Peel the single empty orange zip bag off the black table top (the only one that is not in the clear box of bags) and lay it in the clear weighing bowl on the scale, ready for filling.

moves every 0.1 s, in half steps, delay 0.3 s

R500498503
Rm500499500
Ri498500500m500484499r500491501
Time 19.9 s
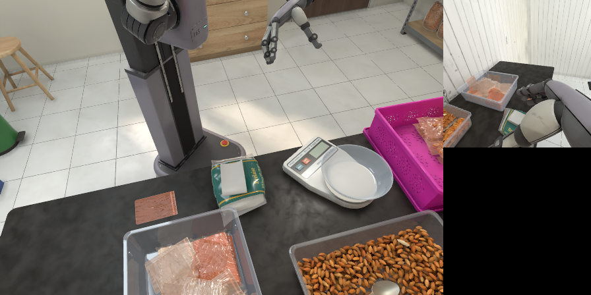C550 R532581382524562425403507476081t513490603i518589604m503590605r489590602e477527426

Ri496500500m500463488r500464495
Ri496500500m501453468r502446473
R500500500i497500500m502464463r502457456
Rm501484473r502480460
Rm501496488
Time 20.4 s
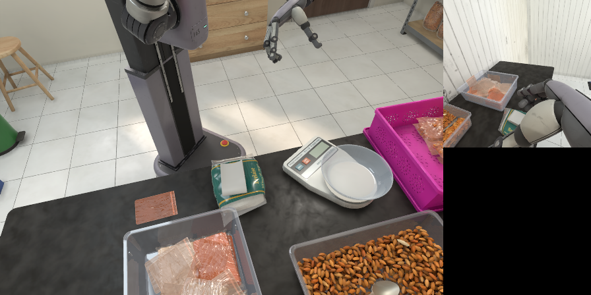C550 R532581382524562425403507476073t513490603i515589604m503562599r489566601e477527426

Rm500499494
Rt500501500m500500496r500500498
R489504500t500509501i500492501m500500497
R475514494500502500500t500513501i500489501
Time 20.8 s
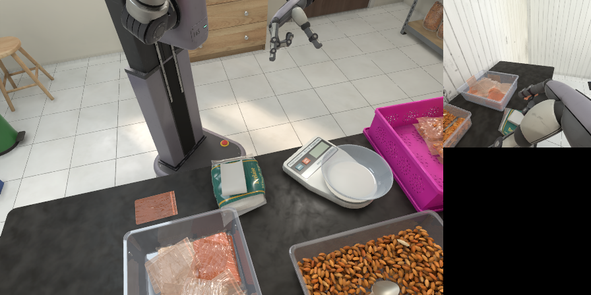C550 R532581382524562425403507475061t513490603i513589604m505537566r491533557e477527426

R452526489501504501500t500515501i500487501
R432540481501506501500t500513500i500487500
R414550476503508503500t500512500i500487500
R401560472503510503500t500512500i500488500
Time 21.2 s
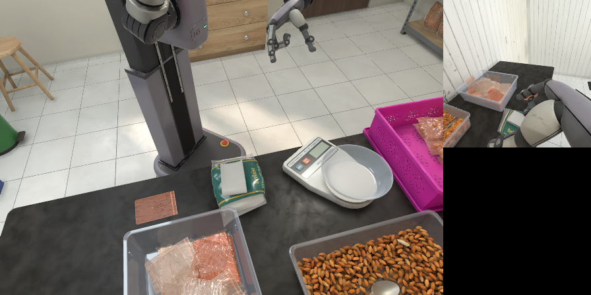C550 R530583381523562425403507476046t513500604i513579605m505537562r491534556e476527426

R392566469506512503500t500503500i500498500r500500499
R388570468506514503500t500503500i500498500m500500498r500500498
R388572468506514503500t500502500i500496500m501500500r500500499
R390572469504514504500t500503500m500500501
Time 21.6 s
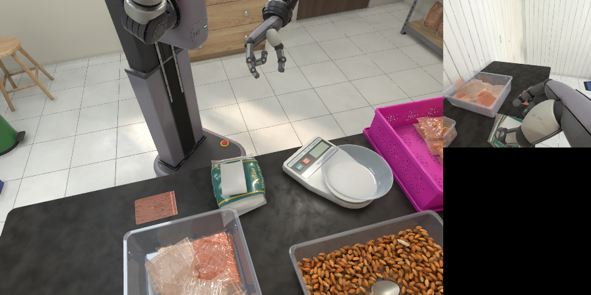C550 R517591377519563425402506480024t513514605i513564605m505537562r491534556e471525423

R391574471504516504500i500498500m500500501r500500501
R391574471506516506500t500504499i500497499m500500499r500500499
R392576469507516504500t500502500m500500499r500500501
R392578469507514504500t500503500i500497500m500500498r500500499
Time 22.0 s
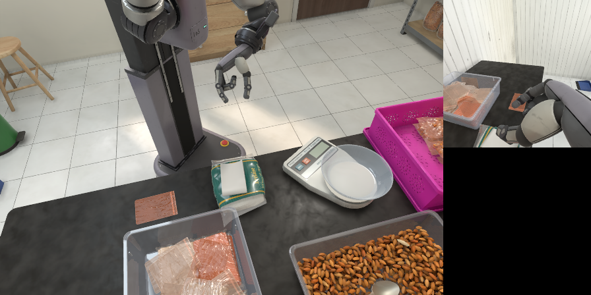C550 R499603372513565425401505488020t513516605i513561605m505537562r491534555e465524417

R394580471506514503500t500499500i500501500m500500501r500500501
R397582471504514504500t500499500i500502501
R398584472504514504500
R401586472504514504500
